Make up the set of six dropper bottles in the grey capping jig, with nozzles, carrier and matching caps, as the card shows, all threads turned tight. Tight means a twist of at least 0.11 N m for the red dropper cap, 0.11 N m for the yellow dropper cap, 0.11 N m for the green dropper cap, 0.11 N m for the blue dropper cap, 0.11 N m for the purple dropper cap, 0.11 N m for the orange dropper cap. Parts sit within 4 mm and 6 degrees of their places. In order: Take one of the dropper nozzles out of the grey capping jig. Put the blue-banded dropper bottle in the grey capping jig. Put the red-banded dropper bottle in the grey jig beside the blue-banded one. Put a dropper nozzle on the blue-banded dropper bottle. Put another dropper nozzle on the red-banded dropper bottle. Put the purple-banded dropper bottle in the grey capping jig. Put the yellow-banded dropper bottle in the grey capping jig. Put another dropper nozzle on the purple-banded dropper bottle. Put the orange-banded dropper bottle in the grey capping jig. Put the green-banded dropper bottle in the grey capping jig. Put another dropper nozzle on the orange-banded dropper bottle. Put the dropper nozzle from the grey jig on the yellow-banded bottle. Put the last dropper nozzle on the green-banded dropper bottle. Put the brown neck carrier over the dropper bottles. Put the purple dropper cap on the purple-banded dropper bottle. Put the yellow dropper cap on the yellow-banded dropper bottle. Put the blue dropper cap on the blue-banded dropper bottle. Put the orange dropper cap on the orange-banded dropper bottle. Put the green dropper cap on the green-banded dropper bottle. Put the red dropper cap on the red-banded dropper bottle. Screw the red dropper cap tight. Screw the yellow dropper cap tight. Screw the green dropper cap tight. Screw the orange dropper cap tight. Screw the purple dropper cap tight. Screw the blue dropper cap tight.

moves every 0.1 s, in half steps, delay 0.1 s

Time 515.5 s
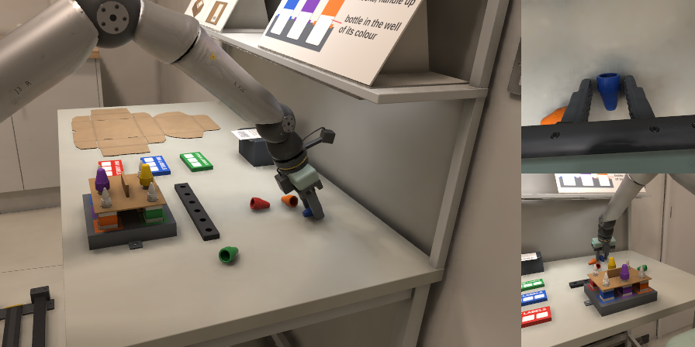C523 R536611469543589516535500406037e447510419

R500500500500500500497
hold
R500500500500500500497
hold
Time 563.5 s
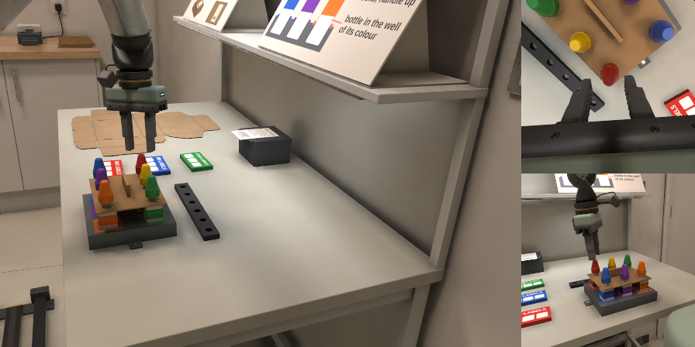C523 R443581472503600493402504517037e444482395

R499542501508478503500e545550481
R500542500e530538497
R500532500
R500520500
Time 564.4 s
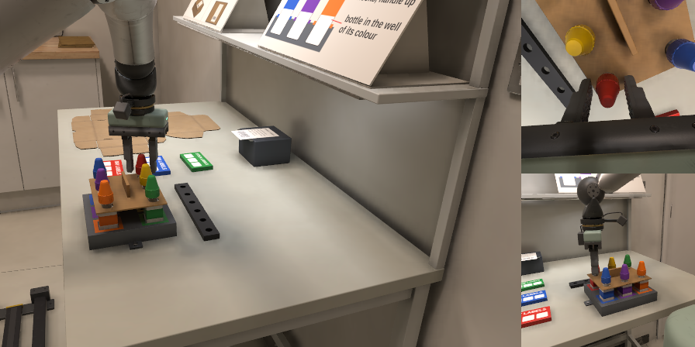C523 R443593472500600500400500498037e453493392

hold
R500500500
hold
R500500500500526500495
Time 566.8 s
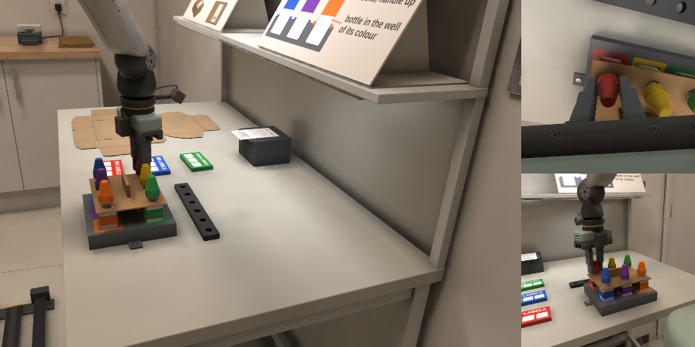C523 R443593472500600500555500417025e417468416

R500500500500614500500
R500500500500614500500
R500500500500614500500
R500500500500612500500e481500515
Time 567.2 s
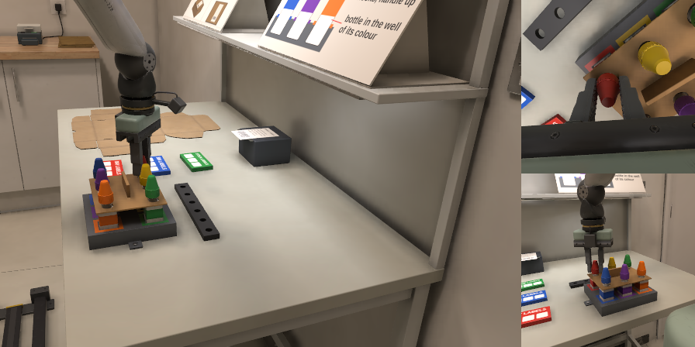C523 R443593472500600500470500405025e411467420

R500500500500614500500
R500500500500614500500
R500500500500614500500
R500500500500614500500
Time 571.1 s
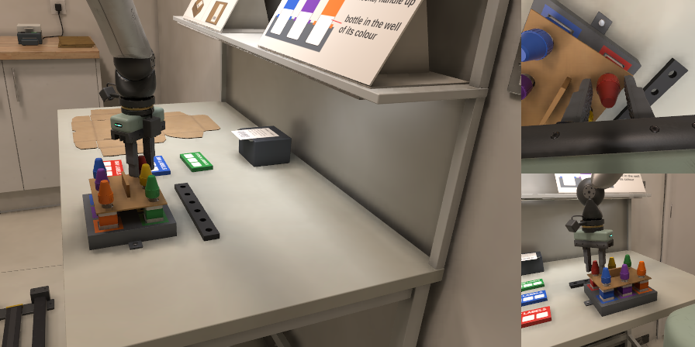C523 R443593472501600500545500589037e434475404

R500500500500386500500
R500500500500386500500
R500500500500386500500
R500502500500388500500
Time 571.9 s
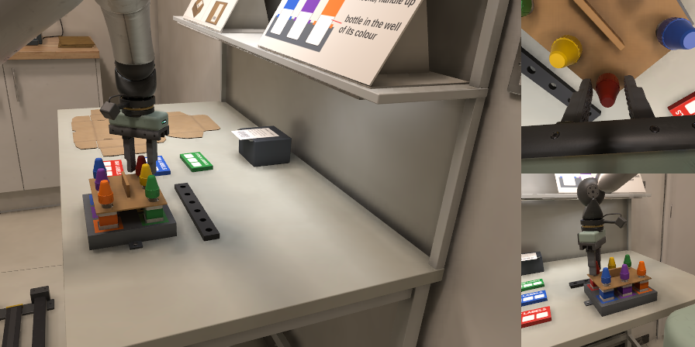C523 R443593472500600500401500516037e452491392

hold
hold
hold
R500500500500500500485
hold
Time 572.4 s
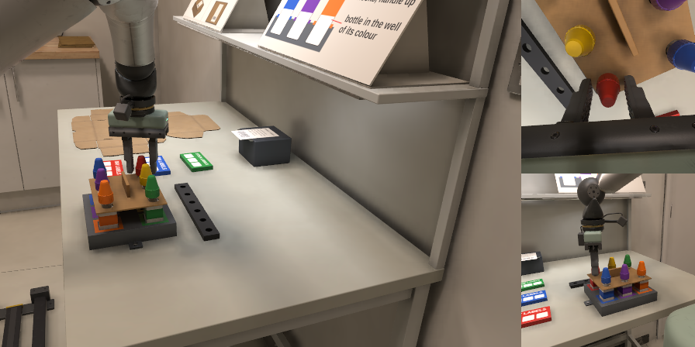C523 R443593472500600500400500498037e454493392

hold
R500500500500500500495
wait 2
R500502500500528500500
R500502500500574500500
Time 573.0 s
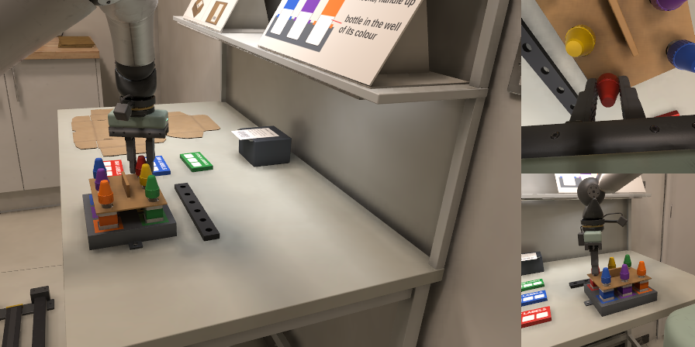C523 R443593472500600500400500498025e454493392

R500502500500604500500
R500502500500614500500
R500502500500614500500
R500502500500614500500
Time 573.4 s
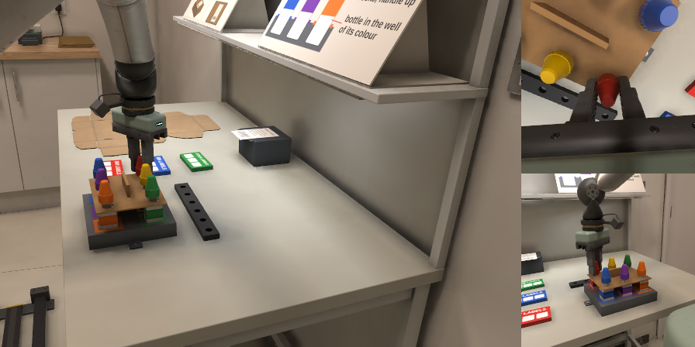C523 R443593472500600500423500564025e447486396

R500502500500614500500e466470522
R500502500500614500500
R500502500500614500500
R500502500500614500500
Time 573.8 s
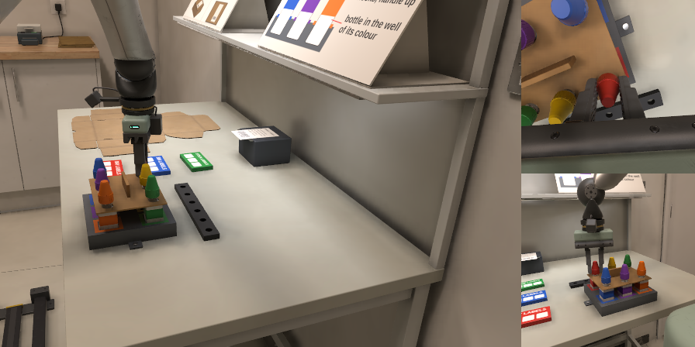C523 R443593472500600500500500600025e439478401

R500502500500614500500
R500502500500614500500
R500502500500614500500
R500502500500614500500
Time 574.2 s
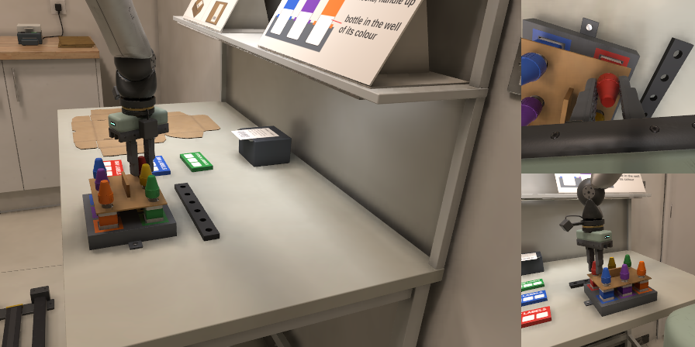C523 R443594472500600500578500563025e430473407

R500502500500612500500
R500502500500614500500
R500502500500614500500e475492520
R500502500500614500500
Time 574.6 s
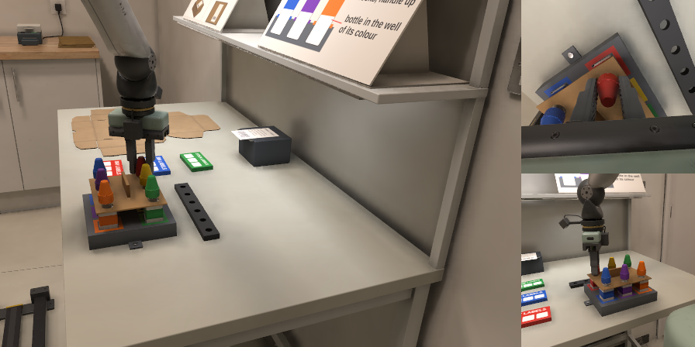C523 R443594472500600500598500479025e422470413

R500502500500614500500
R500502500499614499500
R500502500500614500500
R500502500500614500500
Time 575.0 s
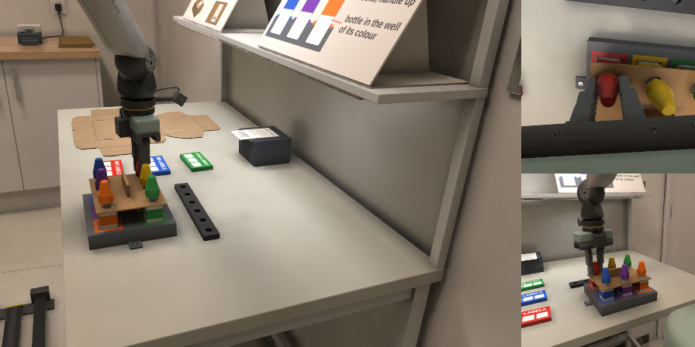C523 R443594472500600500546500411025e416468417

R500502500500612500500
R500502500500614500500
R500502500500614500500
R500502500500614500500e481500515
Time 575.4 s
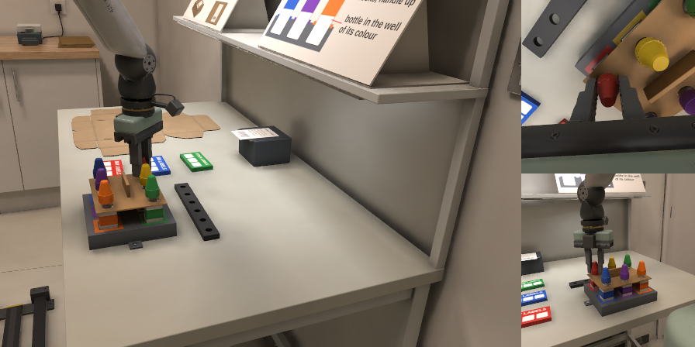C523 R443594472500600500460500408025e410467422

R500502500500614500500
R500502500500614500500
R500502500500614500500
R500502500500614500500
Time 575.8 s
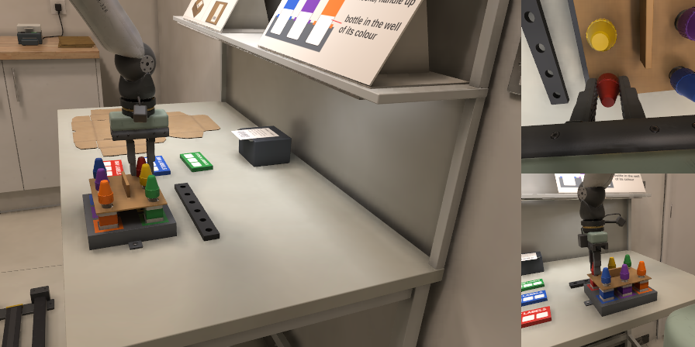C523 R443594472500600501404500473025e405467425

R500500500500586500500
R500500500500540500500
hold
hold
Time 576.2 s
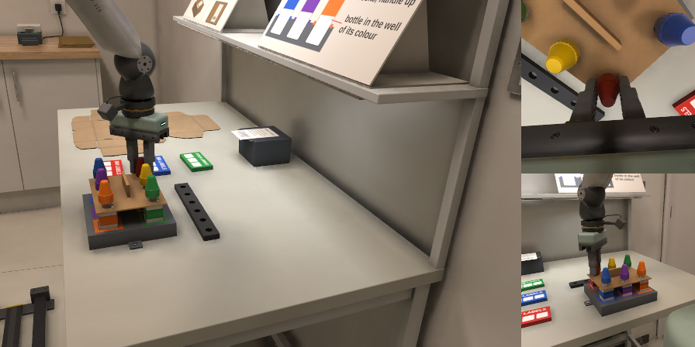C523 R443594472500600501406500534025e401467429

R500500500500498500512
hold
hold
hold
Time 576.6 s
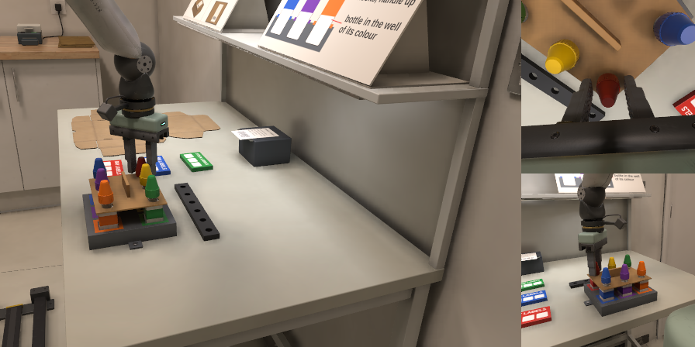C523 R443594472500600501406500534037e401467429

R500500500500492500500
R500500500500452500500
R500500500500410500500
R500500500500392500500
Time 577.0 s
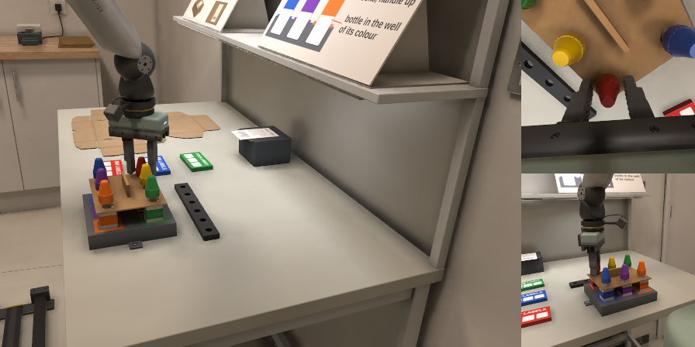C523 R443594472500600501400500508037e402467428

R500500500500390500500
R500500500500388500500
R500500500500388500500
R500500500500388500500e529504479
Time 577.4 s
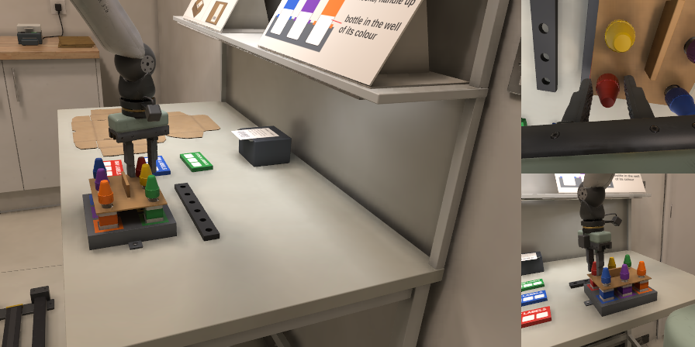C523 R443594472500600500422500438037e407467424

R500500500500388500500
R500500500500390500500
R500500500499390501500
R500502500499388501500
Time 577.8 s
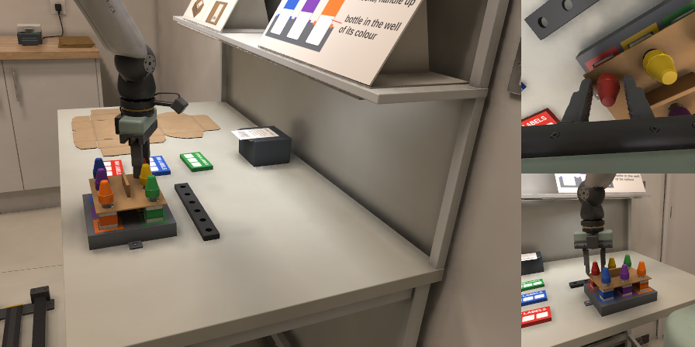C523 R443594472500600500507500400037e413468419

R500502500500388500500
R500500500500390500500
R500500500500390500500e532508476
R500500500500388500500
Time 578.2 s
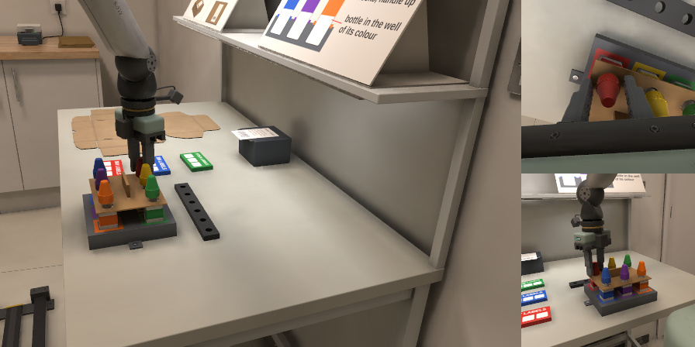C523 R443594472500600499581500441037e419469416

R499500499500388500500
R500500500500390500500
R500500500500390500500
R500500500500388500500
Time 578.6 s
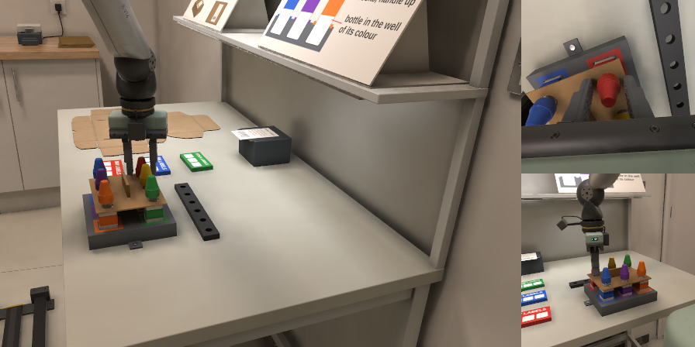C523 R443594472500600500597500523037e426471410

R500502500500388500500
R500502500500390500500e541522474
R500500500500390500500
R500500500500390500500
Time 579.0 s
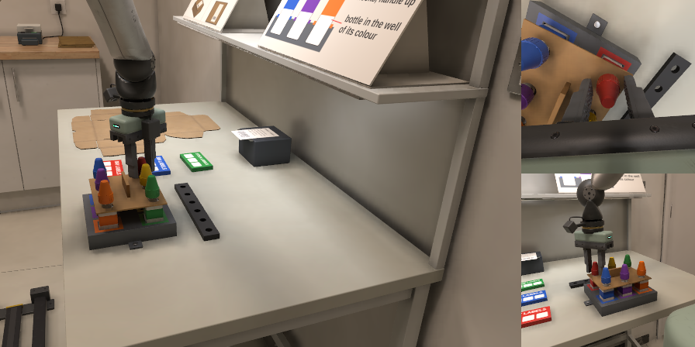C523 R443594472500600500545500589037e434475405

R500500500500388500500
R500500500500388500500
R500500500500390500500
R500500500500390500500
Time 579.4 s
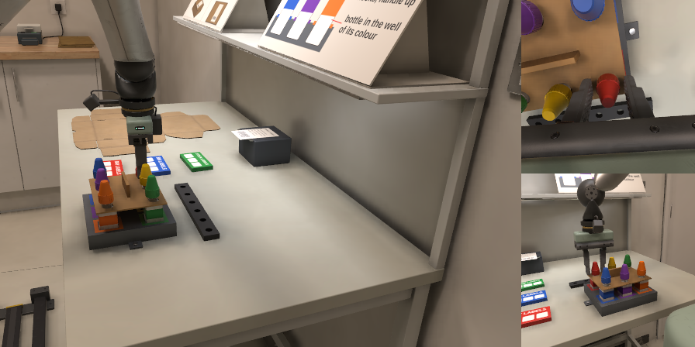C523 R443594472500600500461500592037e442481399

R500500500500396500500e539540475
R500502500500436500500
hold
hold
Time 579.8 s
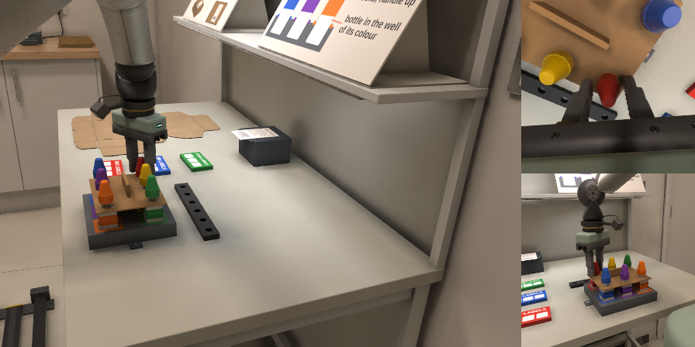C523 R443594472500600500415500553037e449488395

hold
R500500500500500500484
hold
hold
hold
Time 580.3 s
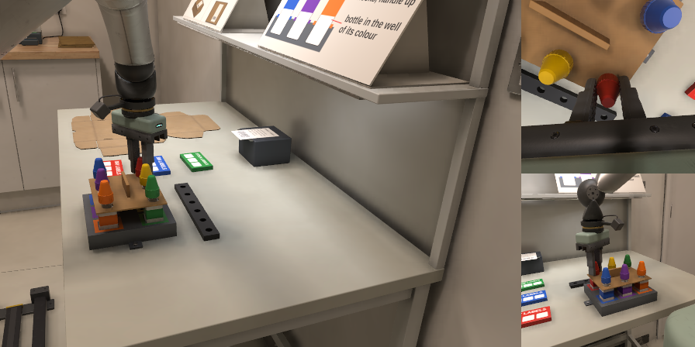C523 R443594472500600500415500553025e449488395

R500500500500508500500
R500500500500548500494
R500500500500592500500
R500500500500610500500
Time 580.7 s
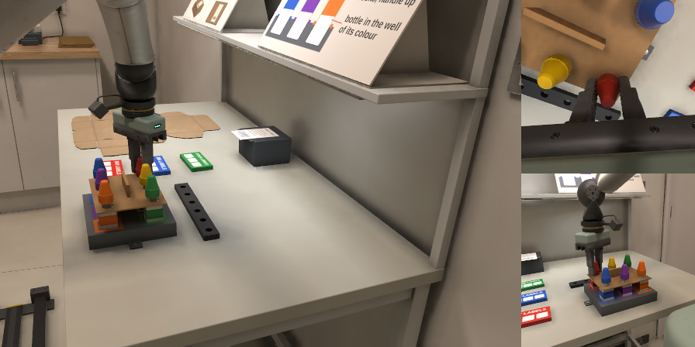C523 R443594472500600500425500566025e448486396

R500500500500614500500
R500500500500612500500
R500500500500612500500
R500500500500612500500
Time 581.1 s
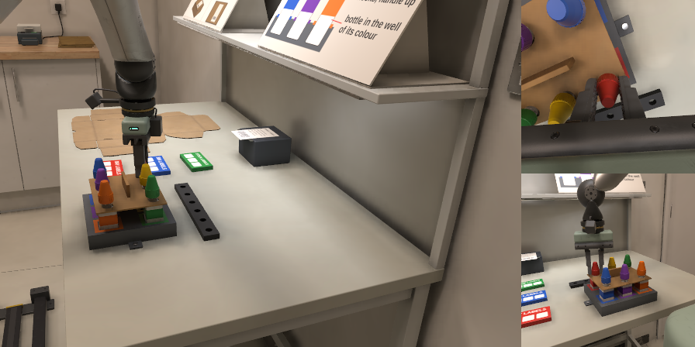C523 R443594472500600500502500600025e439478401

R500500500500612500500e468480524
R500500500500614500500
R500500500500614500500
R500500500500612500500
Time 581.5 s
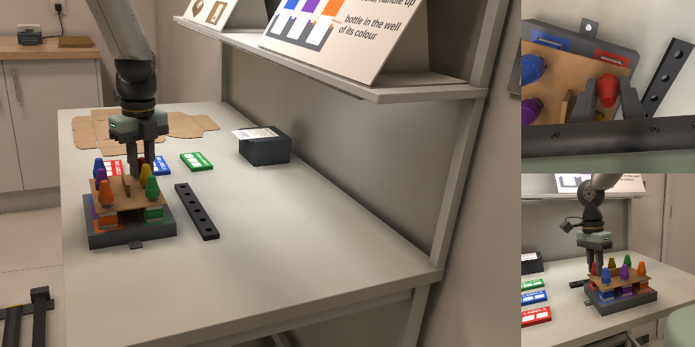C523 R443594472500600500578500562025e431473407

R500500500500612500500
R500500500500612500500
R500500500500614500500
R500500500500612500500
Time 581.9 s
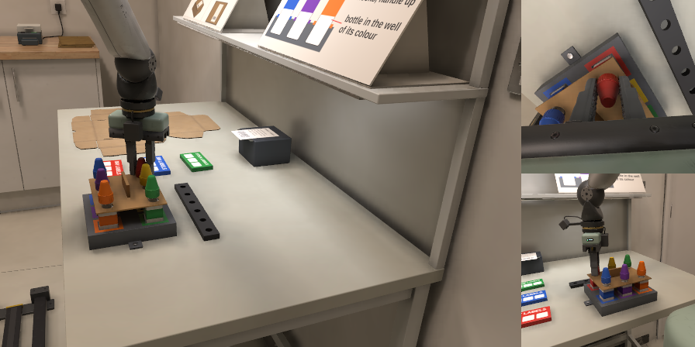C523 R443594472500600500598500479025e423470413

R500500500500612500500
R500500500500614500500e478494517
R500500500500614500500
R500500500500612500500
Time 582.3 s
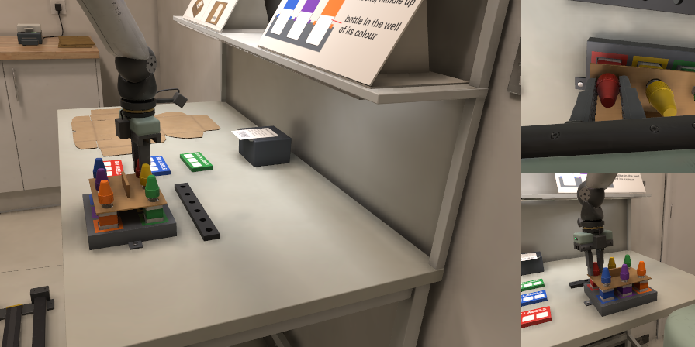C523 R443595472500600500546500411025e417468417

R500500500500612500500
R500500500500612500500
R500500500500612500500
R500500500500612500500
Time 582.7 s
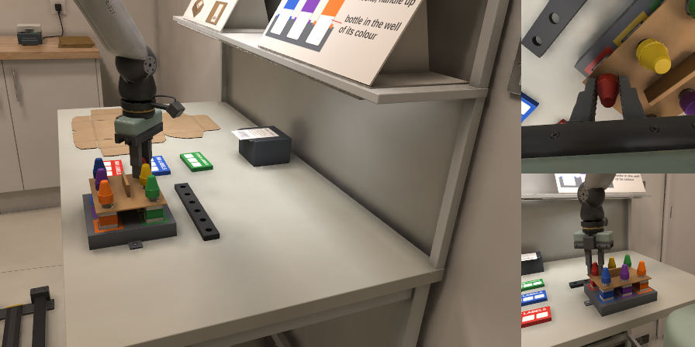C523 R443595472499600500462500408025e411468422

R500500500500610500500
R500500500500598500500
R500500500500584500500
R500500500500578500500
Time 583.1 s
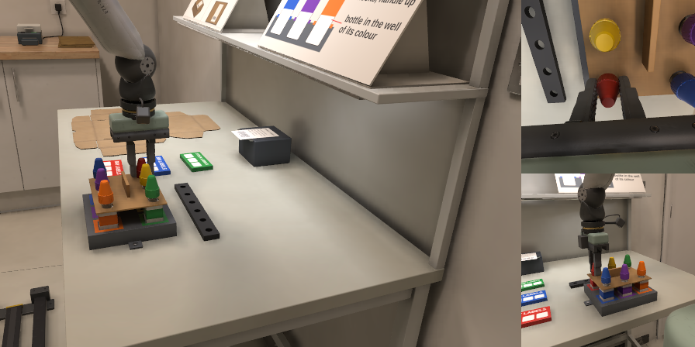C523 R443595472500600501406500465025e405467426

R500500500500574500500e487502509
R500500500500552500500
R500500500500528500500
R500500500499516501500
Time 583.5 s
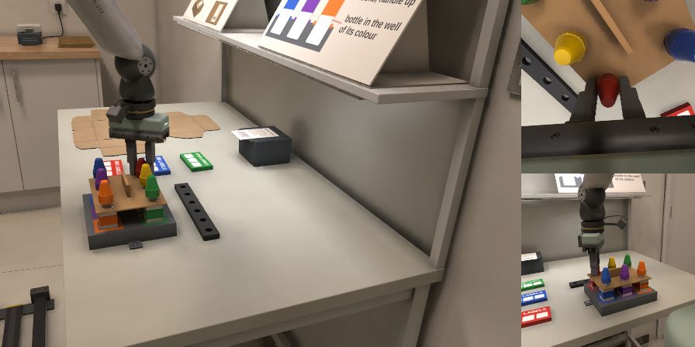C523 R443595472500600501401500516025e402468428

R500500500499510501500
R500500500500506500500
hold
hold
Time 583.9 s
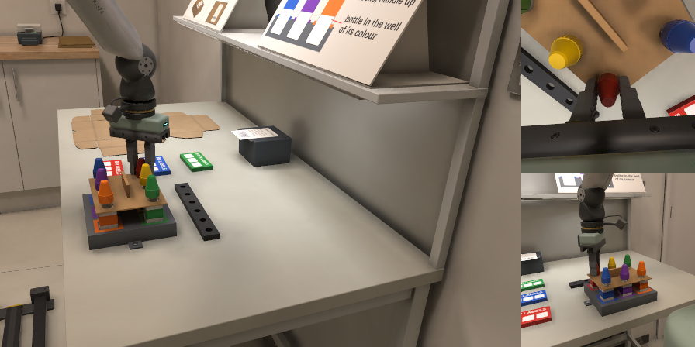C523 R443595472500600501403500524025e402468429

hold
hold
R500500500500502500512
hold
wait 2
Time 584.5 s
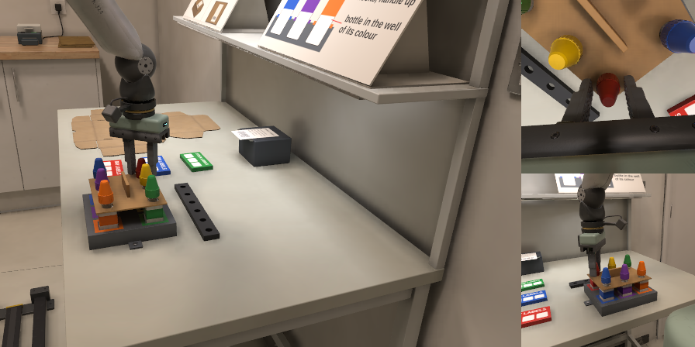C523 R443595472500600501403500524037e402468429

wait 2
R500488500500454500500
R500474500500406500500
R499468499500392500500
R500470500500390500500
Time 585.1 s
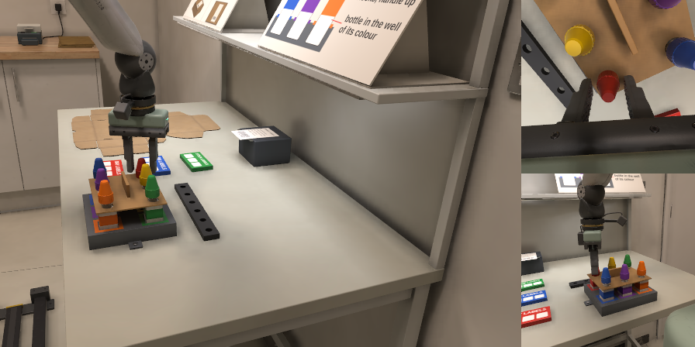C523 R443593472500600500400500500037e403466425

R500470500500390500500
R500470500500392500500
R500474497500392500500
R503478494500390500500
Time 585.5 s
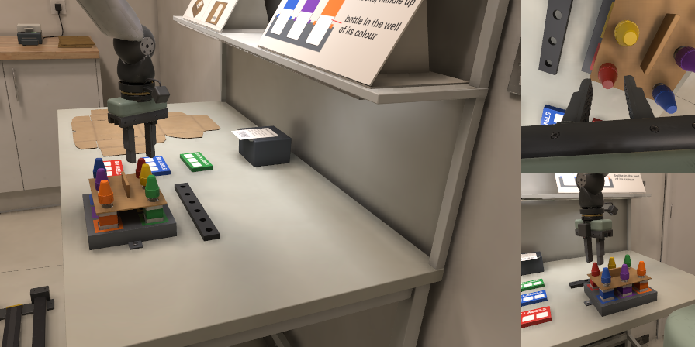C523 R443585472500600500443500418037e405464418

R505484487500390500500
R506490483500392500500
R509496481500392500500
R510498478499390501500
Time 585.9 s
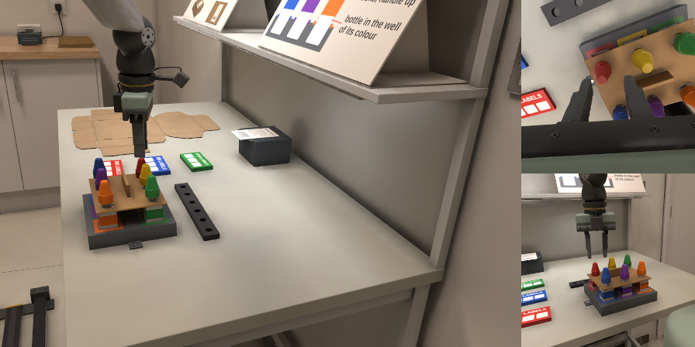C523 R444581469500600500524500403037e406463413

R510500475499390501500
R511500474500392500500e518500470
R513500475500392500500
R511500476500390500500
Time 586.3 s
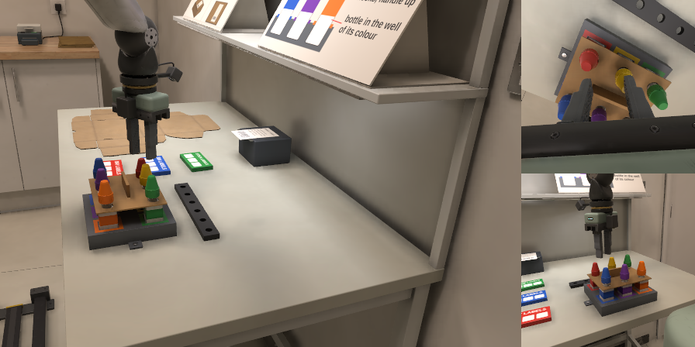C523 R446581465500600500583500444037e410462407

R507504480500390500500
R506506483500390500500
R506508489500390500500
R503512492500392500500
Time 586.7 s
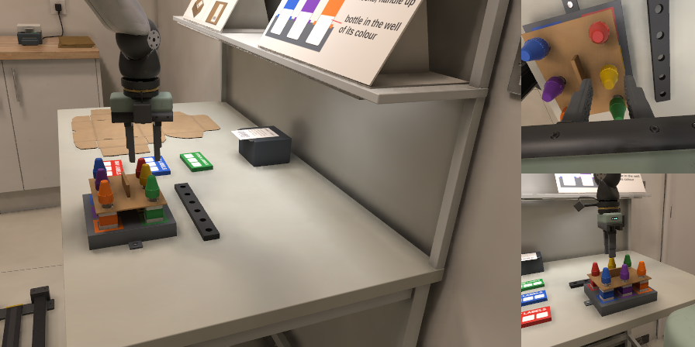C523 R448582459500600500593500536037e414463401

R502516496500392500500
R500520500500390500500
R499522501500390500500
R500522500500392500500e545522478
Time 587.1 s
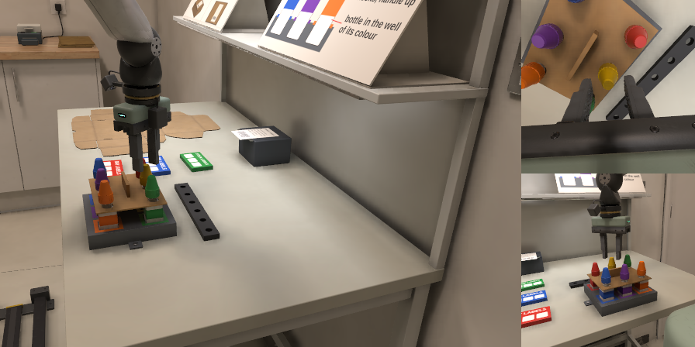C523 R449584458500600500544500590037e421465398

R500520500501392499500e548526475
R500520500501392501500e546528477
R500518500500392500500e546530477
R500516500500392500500e544532474
